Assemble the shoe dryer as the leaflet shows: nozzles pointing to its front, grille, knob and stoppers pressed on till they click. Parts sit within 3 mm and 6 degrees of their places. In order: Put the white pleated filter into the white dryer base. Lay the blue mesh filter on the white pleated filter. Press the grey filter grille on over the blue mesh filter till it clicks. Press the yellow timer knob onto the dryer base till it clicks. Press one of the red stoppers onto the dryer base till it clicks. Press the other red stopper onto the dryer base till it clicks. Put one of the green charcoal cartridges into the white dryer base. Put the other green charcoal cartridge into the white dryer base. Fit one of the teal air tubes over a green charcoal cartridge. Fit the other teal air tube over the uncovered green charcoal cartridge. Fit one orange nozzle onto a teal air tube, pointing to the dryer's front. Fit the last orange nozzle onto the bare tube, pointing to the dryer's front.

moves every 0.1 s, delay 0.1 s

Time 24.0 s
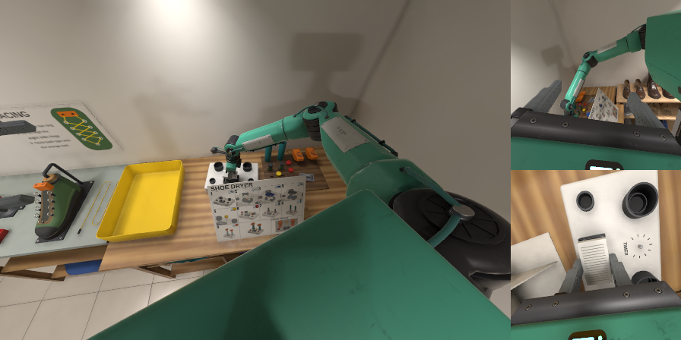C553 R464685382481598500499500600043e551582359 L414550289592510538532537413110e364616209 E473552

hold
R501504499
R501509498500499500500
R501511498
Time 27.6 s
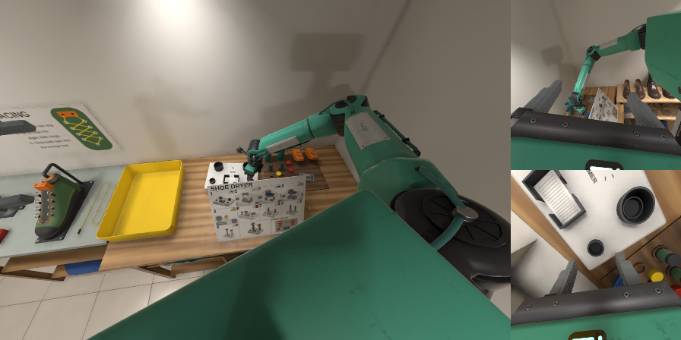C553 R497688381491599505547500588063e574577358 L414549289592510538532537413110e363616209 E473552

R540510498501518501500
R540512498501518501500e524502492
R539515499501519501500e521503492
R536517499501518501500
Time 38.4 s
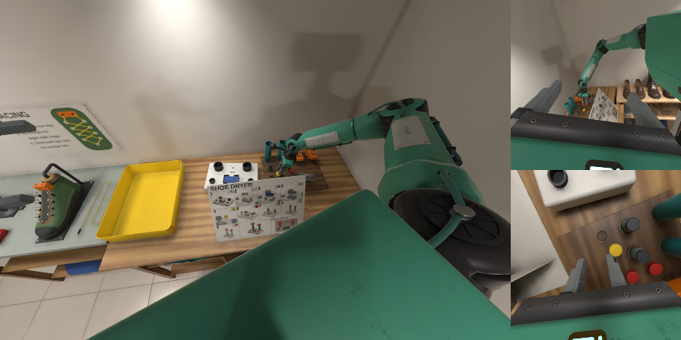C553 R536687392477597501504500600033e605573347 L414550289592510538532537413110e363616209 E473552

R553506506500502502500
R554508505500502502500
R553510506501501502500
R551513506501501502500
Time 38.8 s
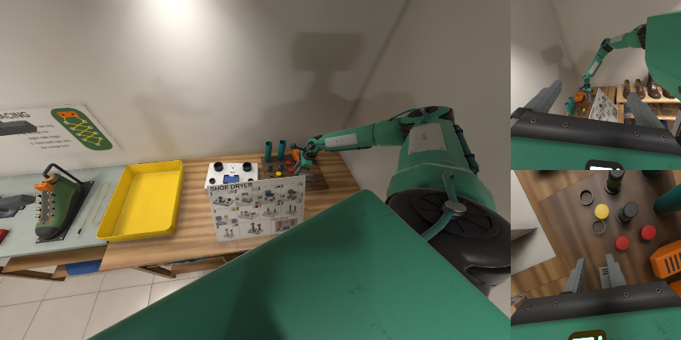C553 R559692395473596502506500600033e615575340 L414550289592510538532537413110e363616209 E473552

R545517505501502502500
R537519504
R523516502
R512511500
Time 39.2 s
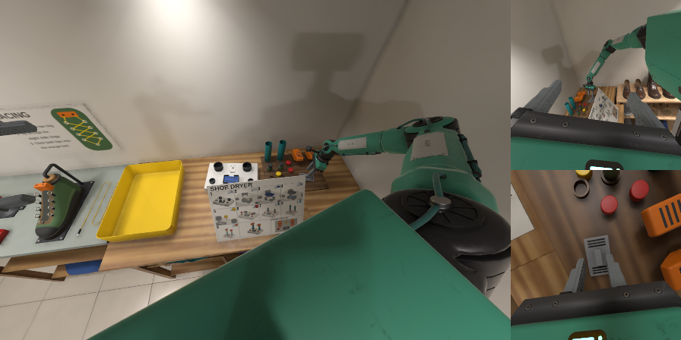C553 R574699398471596503508500600033e617579337 L414550289592510538532537413110e363616209 E473552

R504505500
hold
hold
hold
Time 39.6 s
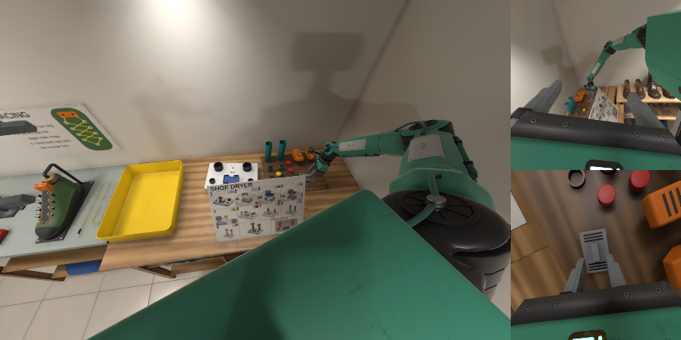C553 R576701398471596503508500600033e617581337 L414550289592510538532537413110e363616209 E473552

hold
hold
R498498498
hold
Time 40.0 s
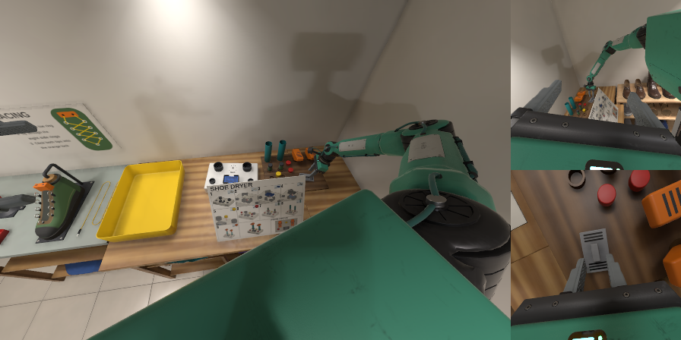C553 R575701398471596503508500600033e617581337 L414550289592510538532537413110e363616209 E473552

hold
R500499499
hold
R500500499
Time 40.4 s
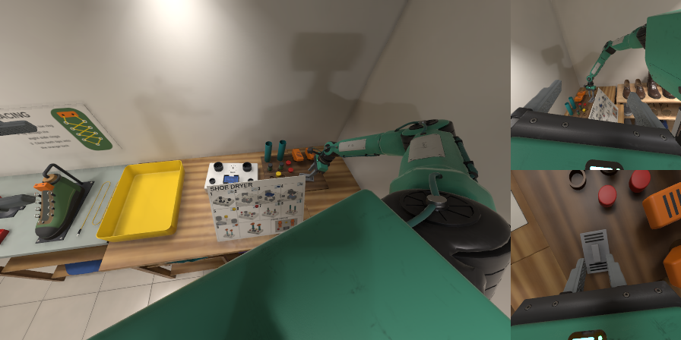C553 R575701398471596503508500600033e617581337 L414550289592510538532537413110e363616209 E473552

R498504500
R496509500500500501500
R495514500
R495516500e486512508
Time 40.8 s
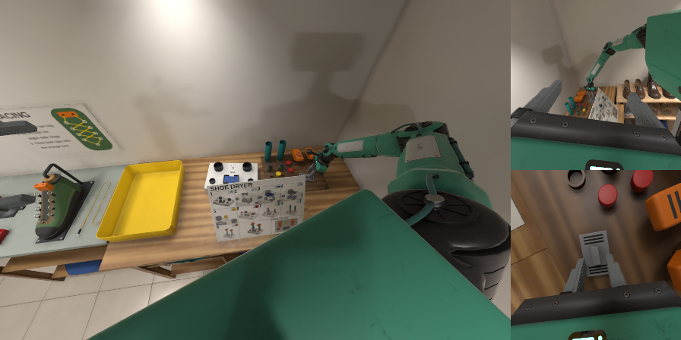C553 R574705399470595502508500600033e614584338 L414550289592510538532537413110e363616209 E473552

R496513499e488509507
R496507500e492507504
R499502499e496506502
hold
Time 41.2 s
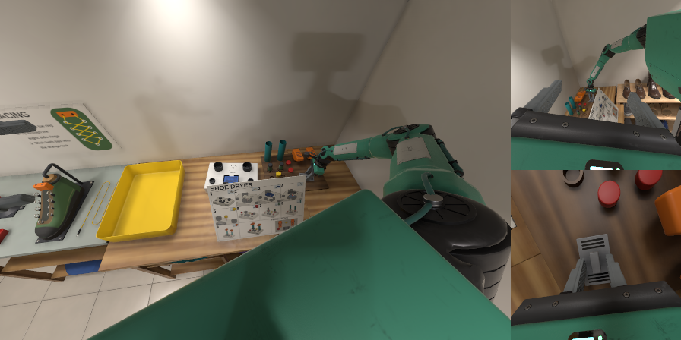C553 R573709399470595502508500600033e611587339 L414549289592510538532537413110e363616209 E473552

hold
hold
R499499499500500500476
hold
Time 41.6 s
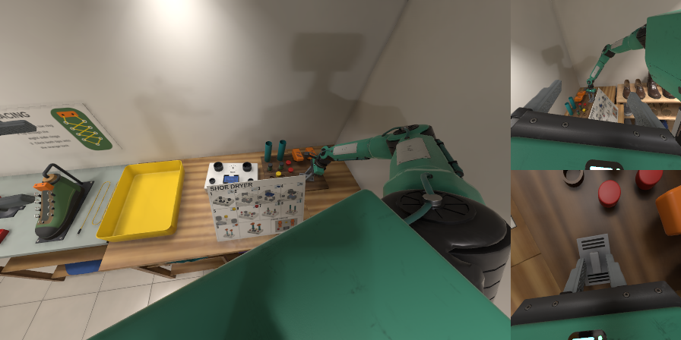C553 R573709399470595502508500600033e611587339 L414550289592510538532537413110e363616209 E473552

hold
hold
hold
hold
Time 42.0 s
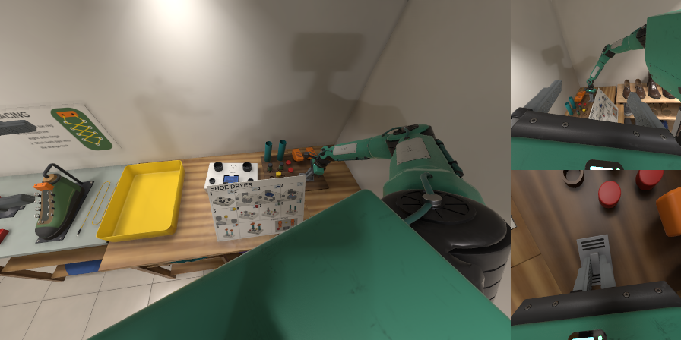C553 R573709399470595502508500600013e611587339 L414550289592510538532537413110e363616209 E473552

R500497499
R500494499
R500489499
R500483499
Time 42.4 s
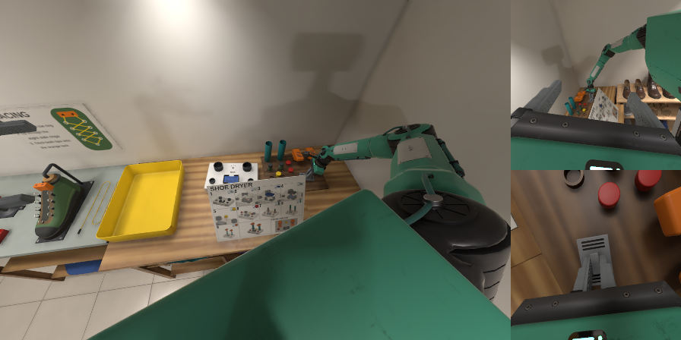C553 R573707398470596502508500600013e612585339 L414550289592510538532537413110e363616209 E473552

R500481499
R500485499
R500491498
hold
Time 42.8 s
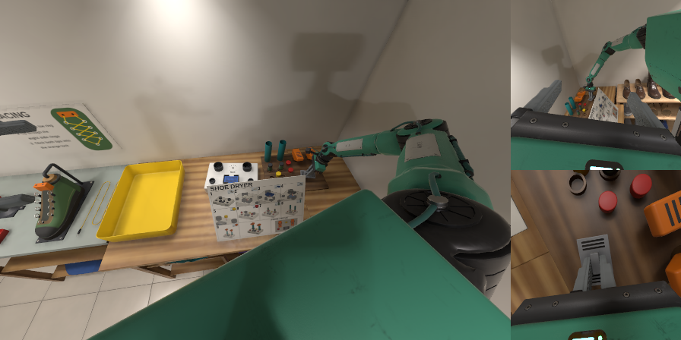C553 R573702399470596502508500600013e615582338 L414549289592510538532537413110e363616210 E473552

hold
R499499499
hold
hold
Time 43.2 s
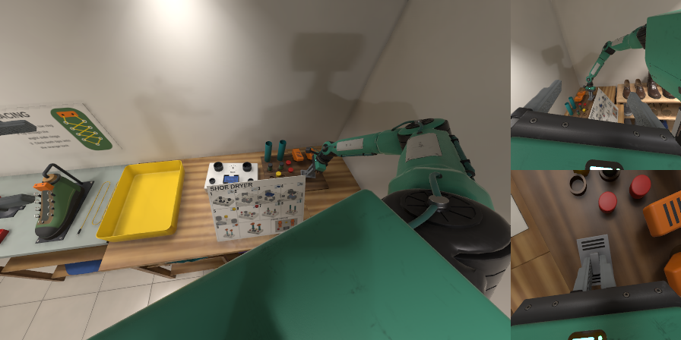C553 R573701399470596502508500600013e615581338 L414550289592510538532537413110e363616209 E473552

R493492498
R485485497
R472479496
R460476494500499500500
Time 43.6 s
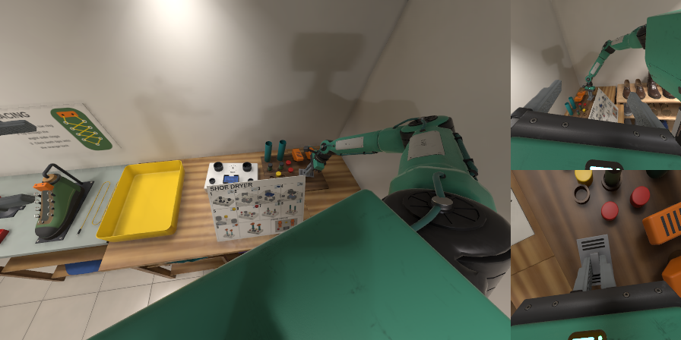C553 R568698398471596502508500600013e616579338 L414549289592510538532537413110e363616209 E473552

R454477493500498500500
R452479493
R451482493499499500500e483492515
R450484492499498501500e479493517
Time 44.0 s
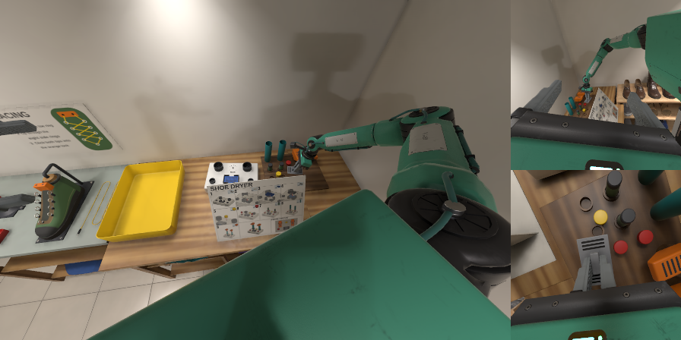C553 R546687395471596502506500600013e611573343 L414549289592510538532537413110e363616210 E473552

R449486492500498501500e478496516
R449487492500498500500
R450488492
R449489493500499500500
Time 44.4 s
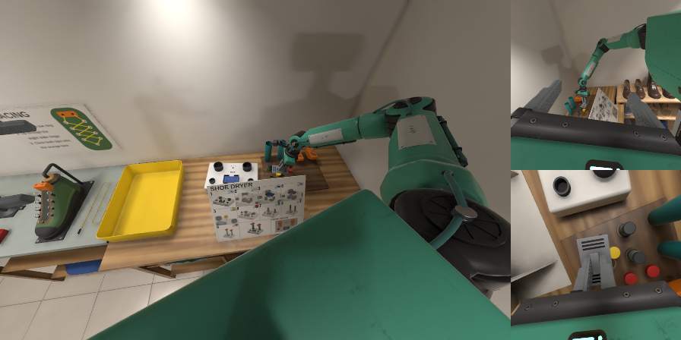C553 R524682391471596501503500600013e602571349 L414549289592510538532537413110e363616209 E473552

R449491492500498501500
R449493492
R449494492501499500500e462500516
R448495492501499500500
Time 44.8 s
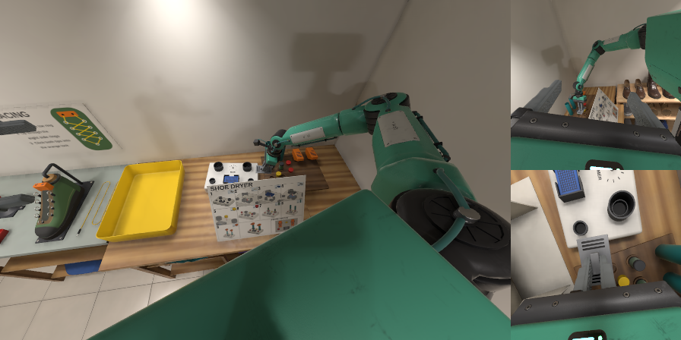C553 R502679388471596500501500600013e587572356 L414549289592510538532537413110e363616209 E473552

R449497492500498500500
R449499492500498501500
R450502492
R452506492500499500500
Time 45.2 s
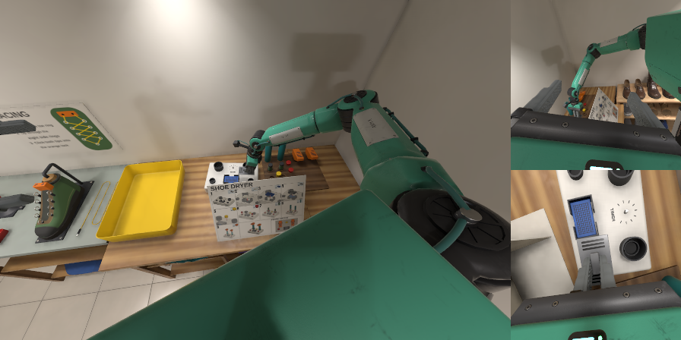C553 R480679384470595500499500600013e570574360 L414549289592510538532537413110e363616209 E473552

R457511493e456512503
R466513495501499500500
R478512496
R490510497
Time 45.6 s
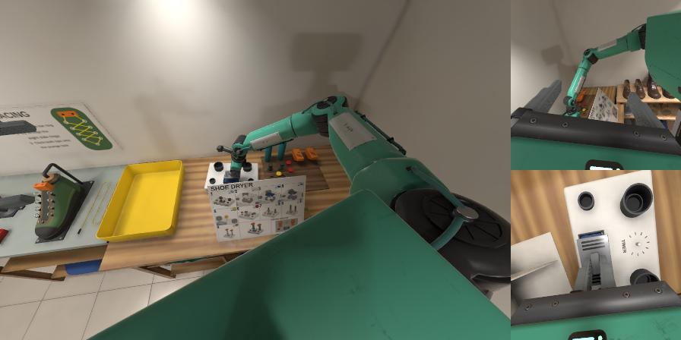C553 R465685382471596500497499600013e555579360 L414550289592510538532537413110e364616209 E473552

R497505498500500501500
hold
hold
hold
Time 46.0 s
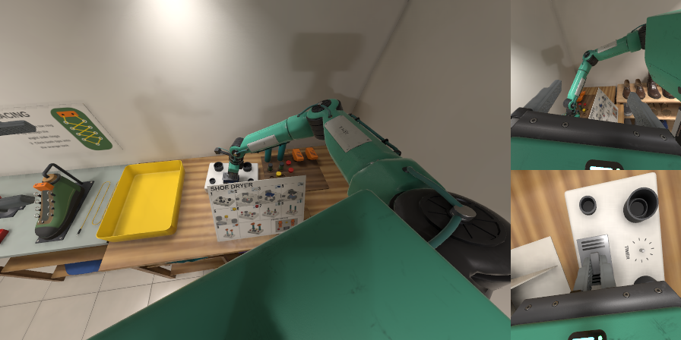C553 R463686381470595500497499600013e554581360 L414550289592510538532537413110e363616209 E473552

hold
hold
R502499500
R503499500
